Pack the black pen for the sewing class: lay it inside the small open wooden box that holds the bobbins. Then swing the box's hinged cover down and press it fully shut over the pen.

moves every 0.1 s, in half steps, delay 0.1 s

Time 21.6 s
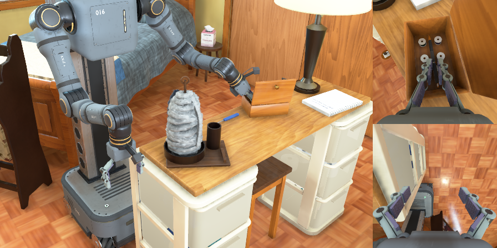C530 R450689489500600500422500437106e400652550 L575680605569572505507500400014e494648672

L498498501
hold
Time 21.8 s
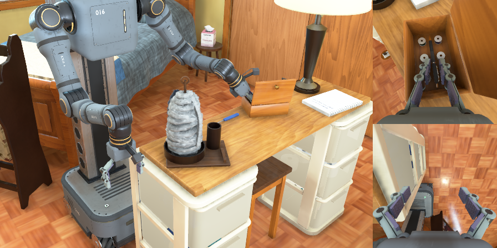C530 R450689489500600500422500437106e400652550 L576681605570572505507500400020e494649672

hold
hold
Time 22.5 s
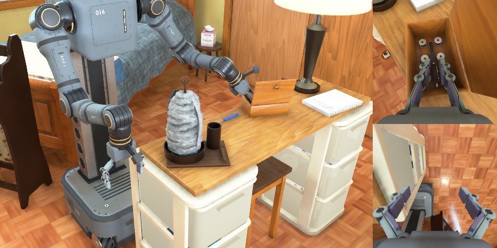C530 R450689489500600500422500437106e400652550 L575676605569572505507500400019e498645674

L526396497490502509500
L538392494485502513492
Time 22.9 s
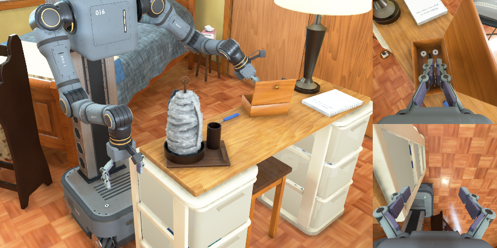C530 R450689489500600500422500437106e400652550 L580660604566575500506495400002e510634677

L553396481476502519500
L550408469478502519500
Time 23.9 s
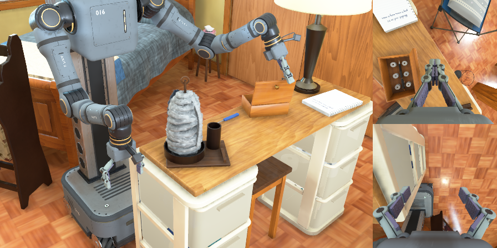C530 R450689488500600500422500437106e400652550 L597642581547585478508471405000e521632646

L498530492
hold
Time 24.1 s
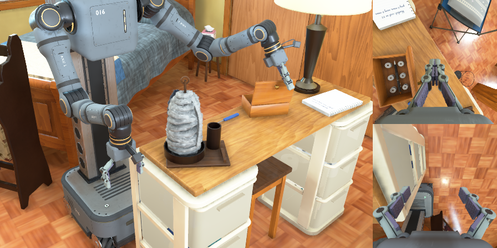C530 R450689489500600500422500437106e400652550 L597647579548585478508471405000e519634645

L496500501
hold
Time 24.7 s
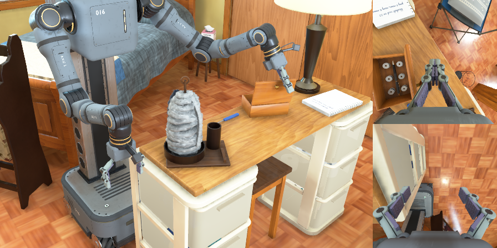C530 R450689488500600500422500437106e400652550 L597649580548585478508471405000e518634647

L486482554505500505500
L484484567510502507500
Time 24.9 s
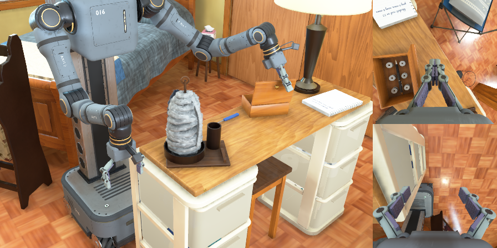C530 R450689489500600500422500437106e400652550 L596649582547585479508472404000e519634649

L483486573511502509500
L484494575513502509500
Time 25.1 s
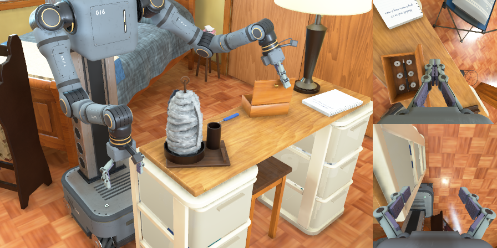C530 R450689489500600500422500437106e400652550 L595647588546587481508474404000e520631655

L484502575513500511500
L483514573514500513500
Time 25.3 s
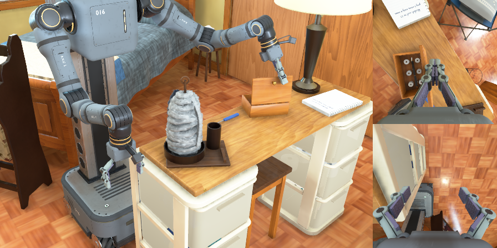C530 R450689489500600500422500437106e400652550 L594647597543589485508479402000e522626665

L485522571514500513500
L485534564516502512500
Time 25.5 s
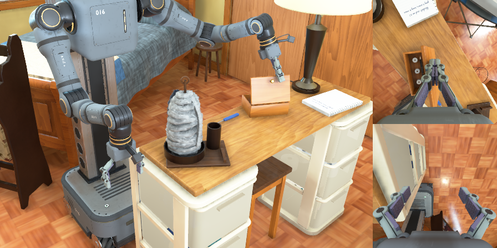C530 R450689489500600500422500437106e400652550 L593648602540591488509483402000e522624668

L486542560516502512500
L487552549516502514500
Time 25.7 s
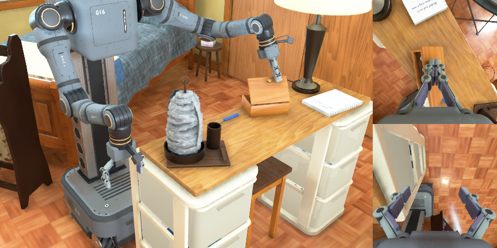C530 R450689489500600500422500437106e400652550 L592651608537593492509488401000e522620673

L490556540516502512500
L491554527513502511500
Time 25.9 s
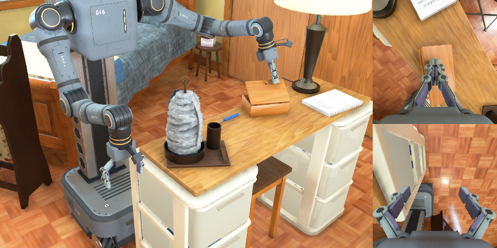C530 R450689489500600500422500437106e400652550 L591657613532595497508495401000e521621675

L493546519511500509500
L495536512508500506500
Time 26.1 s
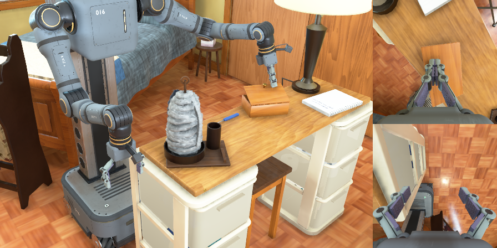C530 R450689489500600500422500437106e400652550 L590661615529596501508498400000e520622675

L496530507507500504500
L495524504
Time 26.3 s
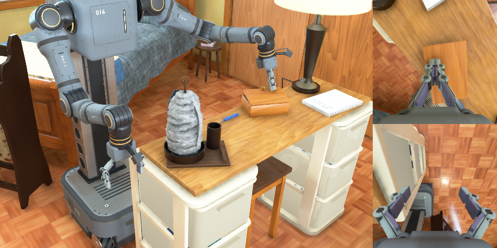C530 R450689489500600500422500437106e400652550 L590665616526596503508501400000e520624673

L496516501
hold
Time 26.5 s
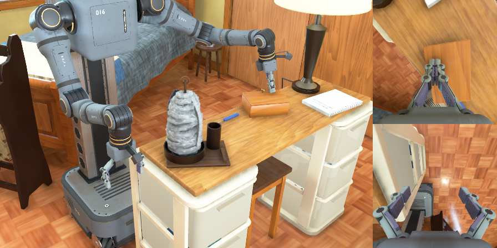C530 R450689489500600500422500437106e400652550 L590667617526596505508503400000e519626672

hold
L498510501
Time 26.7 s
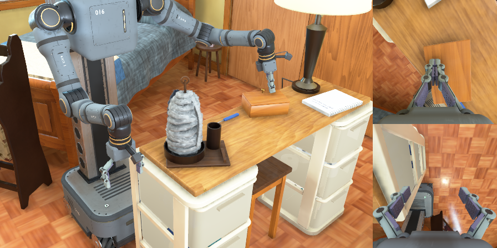C530 R449689489500600500422500437106e400652550 L590667617526596505508503400000e519626671

hold
hold
L498496501499500502509
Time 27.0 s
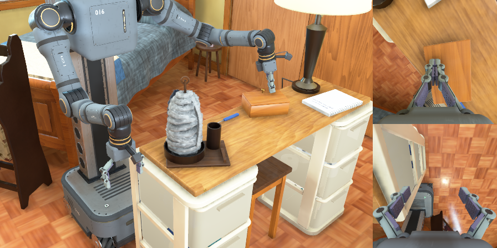C530 R449689489500600500422500437106e400652550 L590667617526596505508503400000e519627671

L499480502499500502532
L504456505
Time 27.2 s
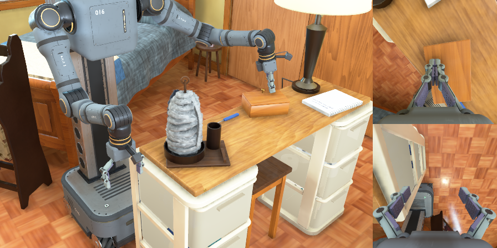C530 R450689489500600500422500437106e400652550 L590667617525597505508503400000e519626671

L507432510499500498540
L513418517499500498540
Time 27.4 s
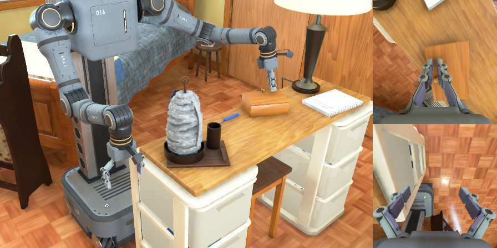C530 R450689489500600500422500437106e400652550 L591663617525597505508503400015e520625672

L521416521500500500539
L523426523
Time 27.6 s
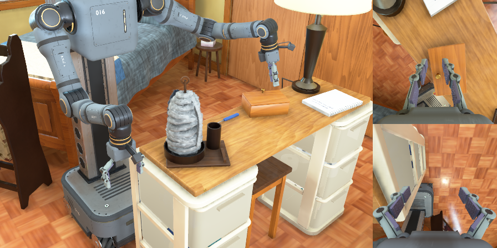C530 R450689489500600500422500437106e400652550 L592656619526597505508503400042e522621673

L519442517
L511466511
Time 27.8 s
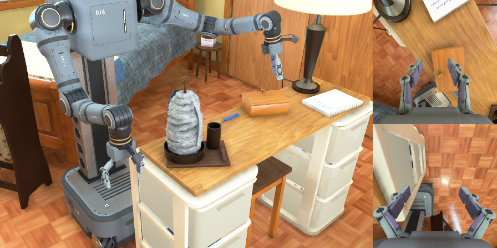C530 R450689489500600500422500437106e400652550 L595648621525597505508503400060e524617672

hold
hold
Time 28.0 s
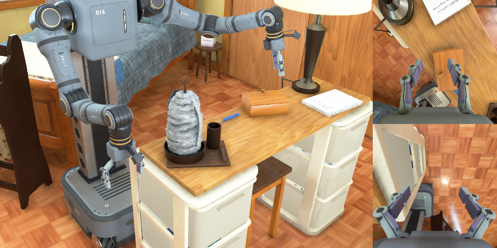C530 R450689489500600500422500437106e400652550 L596647622525597505508503400060e524617672

hold
hold
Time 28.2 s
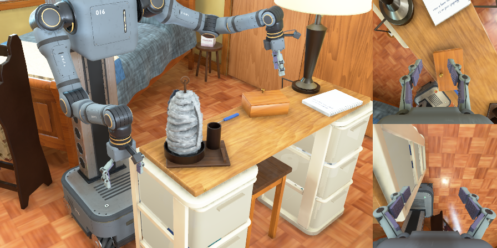C530 R450689489500600500422500437106e400652550 L596647622525597505508503400060e524617671

L496496501
hold
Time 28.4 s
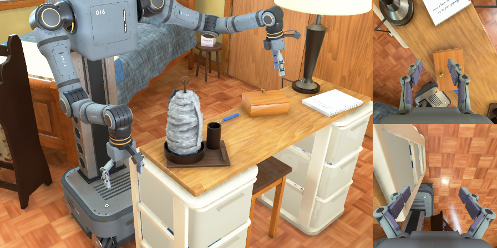C530 R450689489500600500422500437106e400652550 L596647622525597505508503400060e524617671

hold
hold
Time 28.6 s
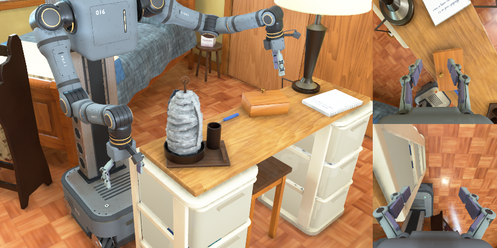C530 R450689489500600500422500437106e400652550 L596646622525597505508503400060e524616672

hold
hold
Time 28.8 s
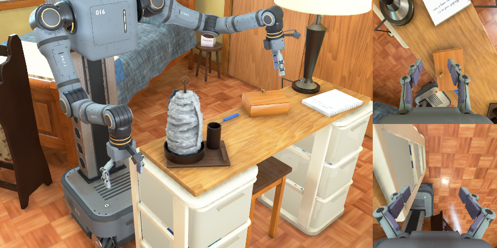C530 R450689489500600500422500437106e400652550 L596646622525597505508503400060e524616672

done
